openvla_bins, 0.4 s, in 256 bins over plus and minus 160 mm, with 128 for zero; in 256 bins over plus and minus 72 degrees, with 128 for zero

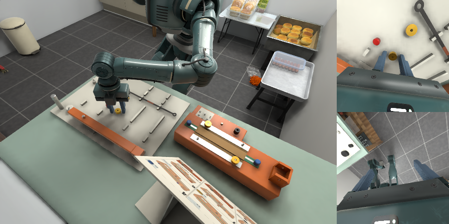R -378 -541 786, -2 62 79, -64 -62 46, 110. L -197 -9 683, -3 62 78, 100 2 2, 34. Base. Camera 561, 2 -62 -79

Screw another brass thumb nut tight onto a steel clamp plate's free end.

128 128 128 128 128 128 255 128 128 128 128 128 128 1 128 128 128
